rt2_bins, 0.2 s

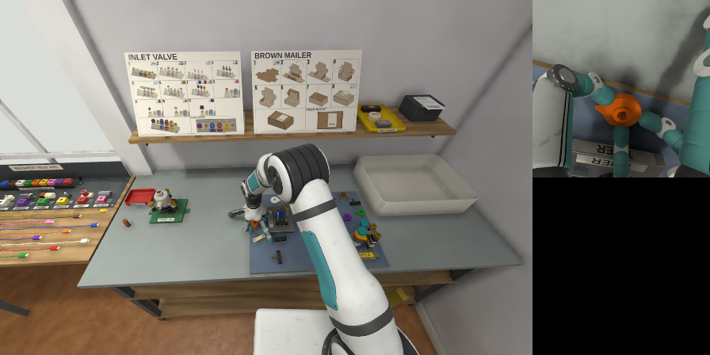R 566 252 12, 0 0 -100, 84 -54 0, 36, tips 0 -25 132, 110 -36 131, 16 22 133, -15 21 132, -111 -36 131. Base. Camera 24 190 857, 71 1 -71, 2 -100 0

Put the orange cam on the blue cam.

0 128 128 135 128 128 128 221 128 128 128 126 129 130 128 128 128 128 128 128 130 129 130 128 128 128
